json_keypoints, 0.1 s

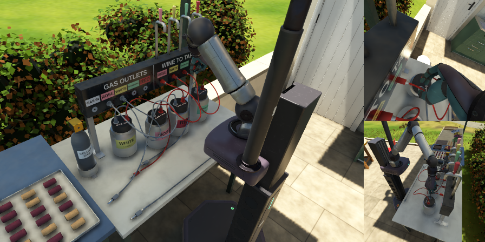R 565 -225 336, 23 18 -96, -14 -97 -21, 19, tips 15 30 124, 23 64 125, 6 64 125, -10 40 66, -21 39 59. Base. Camera -288 766 993, 53 -57 -62, -70 -71 5
{"arm": {"points": [536.8, -246.9, 450.7, 567.3, -206.8, 340.1, 561.8, -244.1, 331.8], "thumb": [14.7, 30.3, 123.8], "index": [23.2, 63.8, 124.9], "middle": [6.5, 64.1, 125.2], "ring": [-9.8, 40.3, 65.6], "little": [-21.5, 39.0, 59.4]}, "base": [0.0, 0.0, 0.000]}

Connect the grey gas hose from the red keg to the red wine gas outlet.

{"arm": {"points": [500.1, -232.9, 470.0, 520.0, -183.8, 360.4, 520.8, -222.3, 350.6], "thumb": [14.5, 29.2, 124.0], "index": [23.3, 64.2, 125.0], "middle": [6.5, 64.4, 125.3], "ring": [-9.9, 40.1, 65.6], "little": [-21.3, 39.0, 59.6]}}
